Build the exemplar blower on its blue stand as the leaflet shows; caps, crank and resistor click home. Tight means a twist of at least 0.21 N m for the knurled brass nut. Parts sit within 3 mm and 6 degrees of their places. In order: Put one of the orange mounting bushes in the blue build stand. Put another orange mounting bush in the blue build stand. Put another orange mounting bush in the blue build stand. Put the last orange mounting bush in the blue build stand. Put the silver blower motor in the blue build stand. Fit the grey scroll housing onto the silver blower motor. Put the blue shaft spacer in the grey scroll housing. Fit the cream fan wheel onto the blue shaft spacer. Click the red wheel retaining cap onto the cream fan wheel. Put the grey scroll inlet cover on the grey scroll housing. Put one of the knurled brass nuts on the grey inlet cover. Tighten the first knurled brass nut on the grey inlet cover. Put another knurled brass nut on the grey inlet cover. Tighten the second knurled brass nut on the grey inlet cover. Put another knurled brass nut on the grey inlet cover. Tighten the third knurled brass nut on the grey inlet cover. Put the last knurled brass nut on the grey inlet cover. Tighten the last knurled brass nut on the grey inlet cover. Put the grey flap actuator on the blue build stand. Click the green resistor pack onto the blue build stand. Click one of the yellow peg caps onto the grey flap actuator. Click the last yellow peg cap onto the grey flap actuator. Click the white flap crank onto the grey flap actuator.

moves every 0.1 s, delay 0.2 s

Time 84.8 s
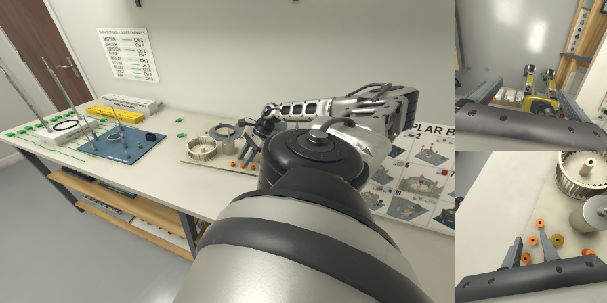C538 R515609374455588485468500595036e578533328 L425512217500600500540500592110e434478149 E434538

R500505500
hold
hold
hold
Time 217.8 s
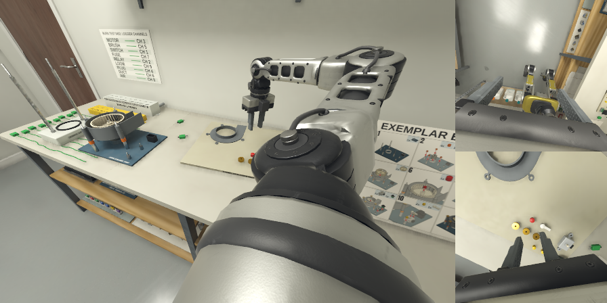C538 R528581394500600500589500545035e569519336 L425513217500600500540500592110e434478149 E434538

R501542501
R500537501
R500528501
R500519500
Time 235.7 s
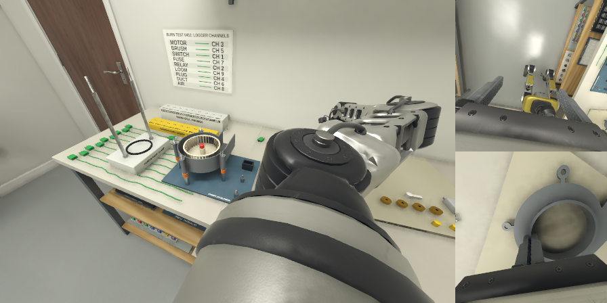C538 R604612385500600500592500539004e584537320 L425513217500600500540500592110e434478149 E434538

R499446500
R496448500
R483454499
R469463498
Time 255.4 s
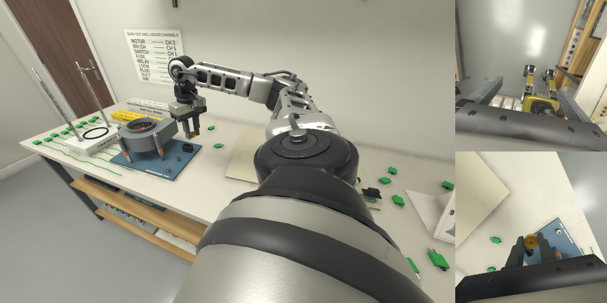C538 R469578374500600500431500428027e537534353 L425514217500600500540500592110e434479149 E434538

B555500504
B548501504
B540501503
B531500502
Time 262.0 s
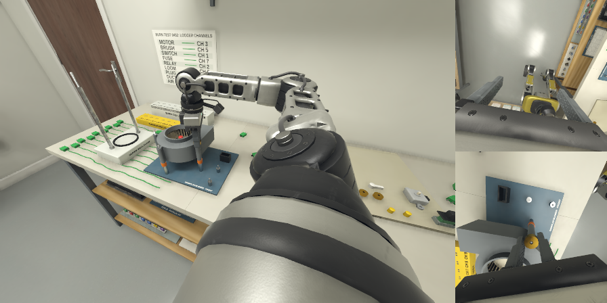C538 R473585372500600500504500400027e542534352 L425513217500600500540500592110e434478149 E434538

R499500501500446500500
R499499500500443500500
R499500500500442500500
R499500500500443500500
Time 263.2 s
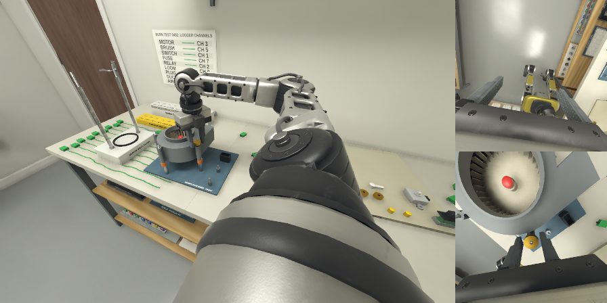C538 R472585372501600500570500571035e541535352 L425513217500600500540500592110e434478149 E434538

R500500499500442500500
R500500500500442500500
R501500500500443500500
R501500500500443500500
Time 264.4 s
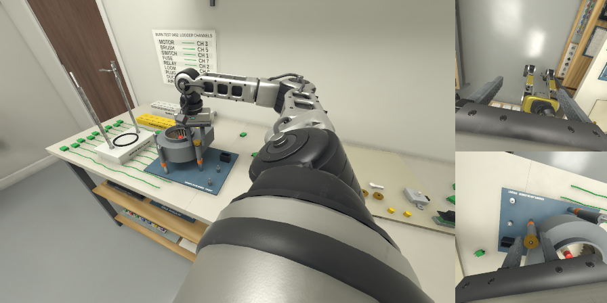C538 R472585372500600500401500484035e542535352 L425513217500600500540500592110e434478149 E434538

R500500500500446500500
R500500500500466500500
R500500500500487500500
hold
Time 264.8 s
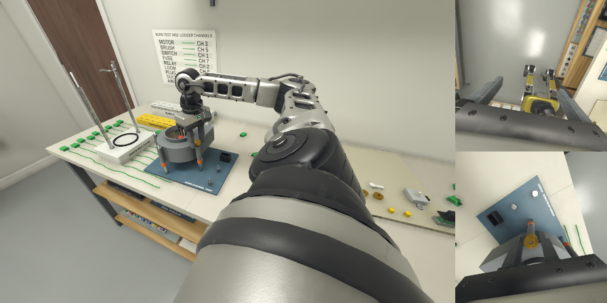C538 R472585372500600500445500417035e542535352 L425513217500600500540500592110e434478149 E434538

hold
R500500500500519500465
R500500500500538500500
R500500500500550500500
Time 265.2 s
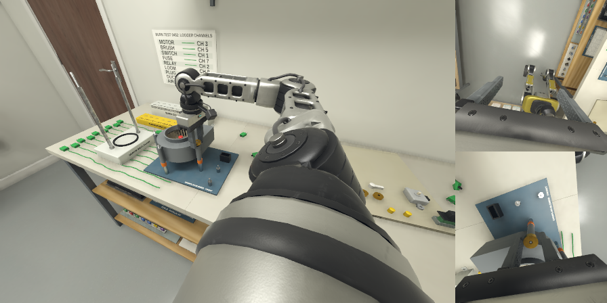C538 R473585372500600500455500411035e542535352 L425513217500600500540500592110e434478149 E434538

R500500500500554500500
R500500500500557500500
R500500500500558500500
R500500500500557500500
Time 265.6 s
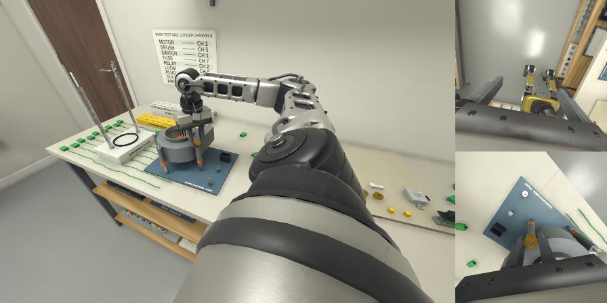C538 R473585372500600500410500457027e542535352 L425513217500600500540500592110e434478149 E434538

R500500500500557500500
R500500500500558500500
R500500500500558500500
R500500500500557500500
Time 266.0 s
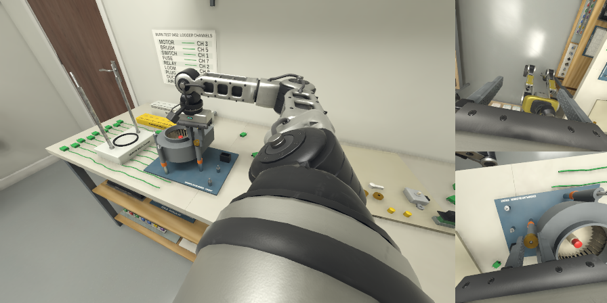C538 R473585372500600500404500528027e542536352 L425513217500600500540500592110e434478149 E434538

R500500500500557500500
R500500500500558500500
R500500500500558500500
R500499500500557500500
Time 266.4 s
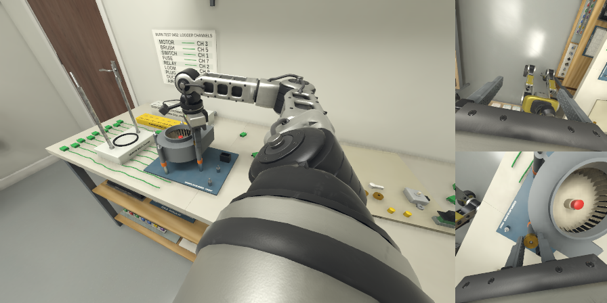C538 R473585372500600500466500594027e542536352 L425513217500600500540500592110e434478149 E434538

R500499500500557500500
R500499500500558500500
R500499500500558500500
R500499500500557500500
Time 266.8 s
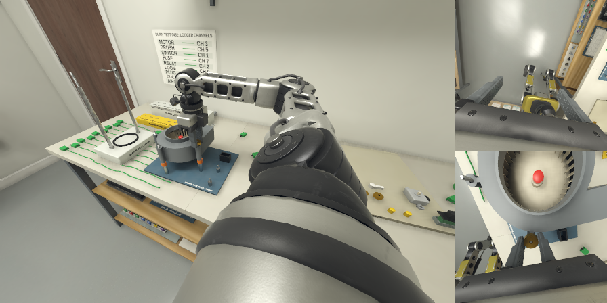C538 R473585372500600500538500592027e542536352 L425513217500600500540500592110e434478149 E434538

R500499500500557500500
R500499500500558500500
R500499500500558500500
R500499500500557500500
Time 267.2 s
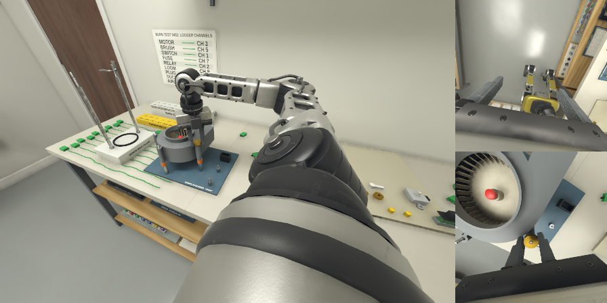C538 R473585372500600500594500534027e542536352 L425513217500600500540500592110e434478149 E434538

R500499500500557500500
R500499500500558500500
R500499500500558500500
R500499500500557500500
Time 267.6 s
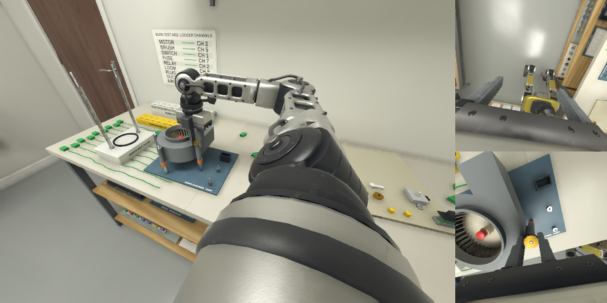C538 R473585372500600500588500453027e542536352 L425513217500600500540500592110e434478149 E434538

R500499500500553500500
R500499500500534500500
R500499500500514500500
hold
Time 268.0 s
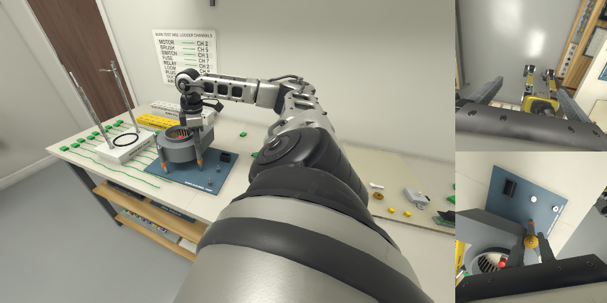C538 R473585372500600500515500401027e542536352 L425513217500600500540500592110e434478149 E434538

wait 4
R501498499
hold
hold
hold
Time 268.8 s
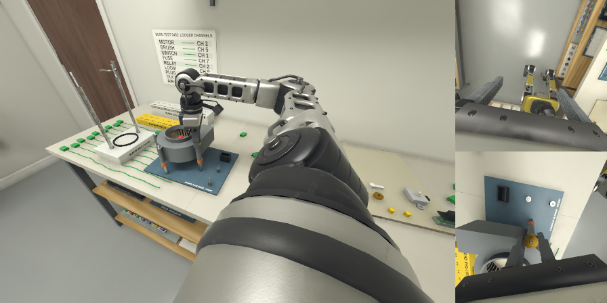C538 R473585372500600500503500400027e542536352 L425513217500600500540500592110e434478148 E434538

R500498499500481500510
R500498499500461500508
R501498500500449500500
R501500500500445500500
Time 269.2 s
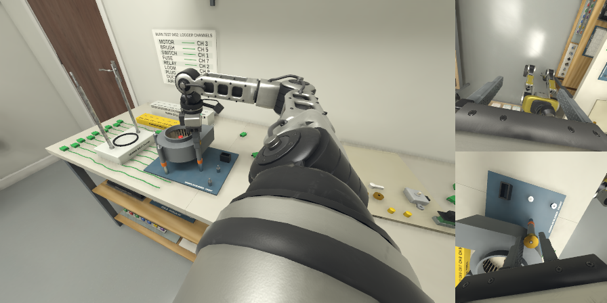C538 R473585372500600500513500401032e542536352 L425513217500600500540500592110e434478148 E434538

R500501500500443500500
R500501500500442500500
R500500500500442500500
R500500500500443500500
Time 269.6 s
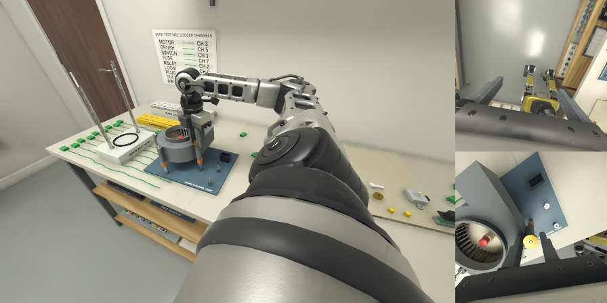C538 R473585372500600500579500438035e542536352 L425513217500600500540500592110e434478149 E434538

R500500500500443500500
R500500500500443500500
R500500500500442500500e500497501
R500500500500442500500
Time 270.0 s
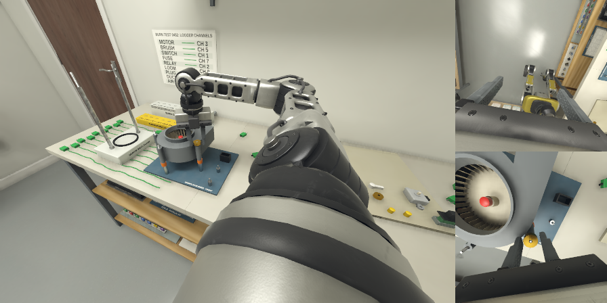C538 R473585372500600500596500528035e542536352 L425513217500600500540500592110e434478149 E434538

R500500500500443501500
R500500500500443500500
R500500500500443500500
R500500500500443500500
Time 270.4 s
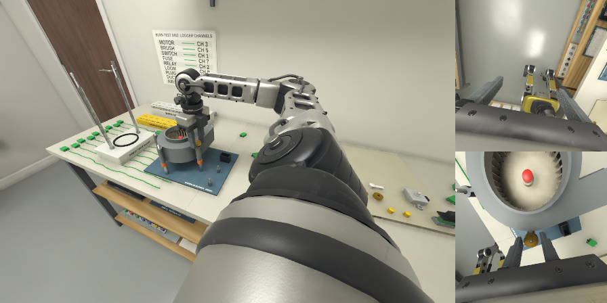C538 R473585372500600500544500590035e542536352 L425514217500600500540500592110e434479149 E434538

R500500500500443500500
R500500500500442500500
R500500500500442500500
R500500500500443500500
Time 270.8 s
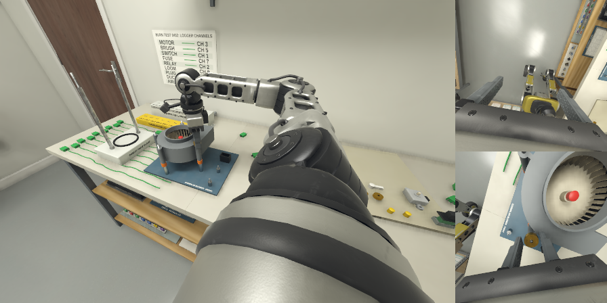C538 R473585372500600500463500593035e542536352 L425514217500600500540500592110e434479149 E434538

R500500500500443500500
R500500500500442500500
R500500500500442500500
R500500500499443500500
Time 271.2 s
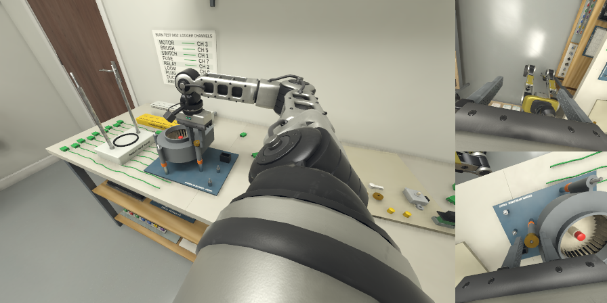C538 R473585372500600500406500534035e542536352 L425514217500600500540500592110e434479149 E434538

R500500500499443500500
R500500500500443500500
R500500500500443500500
R500500500500446500500
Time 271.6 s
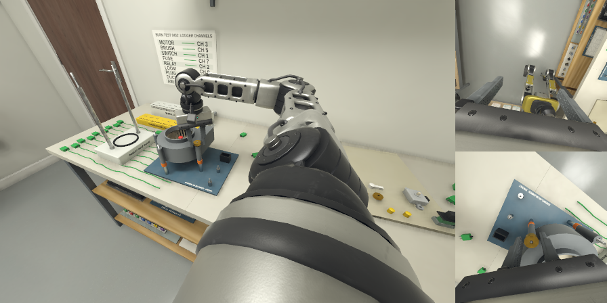C538 R473585372500600500412500453035e542536352 L425514217500600500540500592110e434479148 E434538

R500500500500465500500
hold
hold
hold
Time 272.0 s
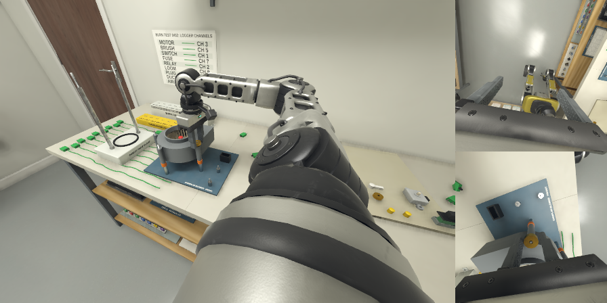C538 R473585372500600500454500411035e542536352 L425514217500600500540500592110e434479149 E434538

hold
hold
R500501500
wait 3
R500500500500518500465
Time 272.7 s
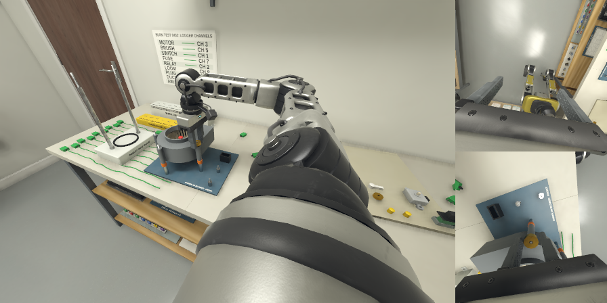C538 R473586372500600500455500411035e542536352 L425514217500600500540500592110e434479149 E434538

R500500500500538500500
R500500500500550500500
R500500500500555500500
R500500500500557500500
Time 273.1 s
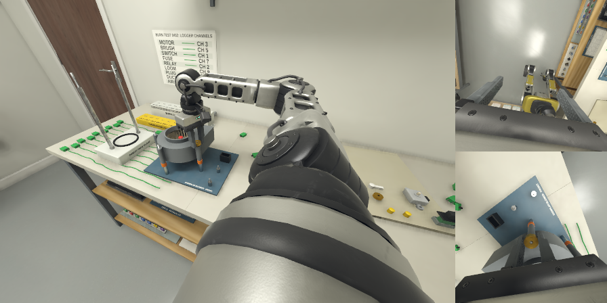C538 R473586372500600500427500432027e542536352 L425514217500600500540500592110e434479149 E434538

R500500500500557500500
R500500500500557500500
R501500501500558500500
R501500501500558500500
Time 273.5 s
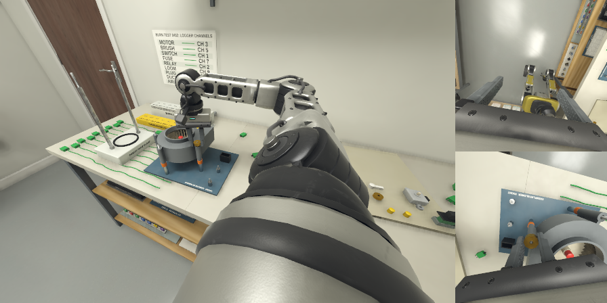C538 R473586371500600500400500497027e542536352 L425514217500600500540500592110e434479149 E434538

R501500500500558500500
R501500500500558500500
R501500500500557500500
R501499500500557500500
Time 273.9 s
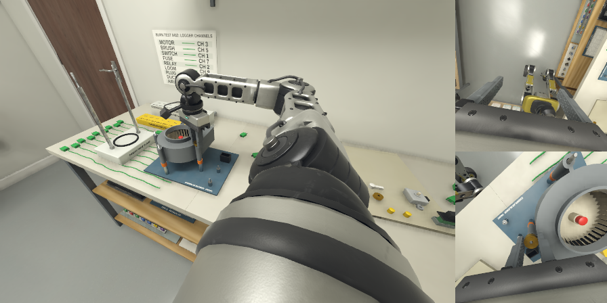C538 R473586372500600500439500579027e542536352 L425514217500600500540500592110e434479148 E434538

R502499500500557500500
R502499500500558500500
R502499499500558500500
R502499499500558500500
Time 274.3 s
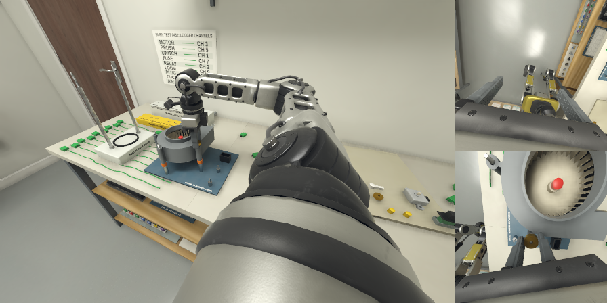C538 R472586372500600500517500598027e542537352 L425514217500600500540500592110e434479148 E434538

R502499499500557500500
R502499499499557500500
R501499499499557500500
R501499498499558500500
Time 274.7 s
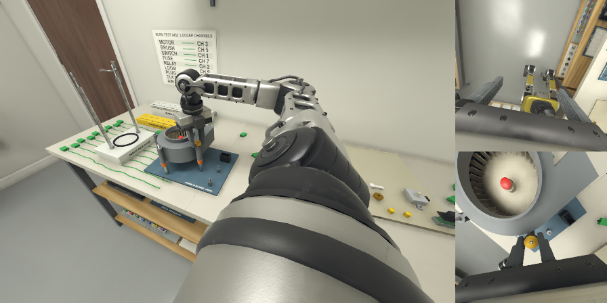C538 R473586372500600501585500553027e542536352 L425514217500600500540500592110e434479148 E434538

R501499498499558500500
R501499498499557500500
R501499498499557500500
R500499498499557500500
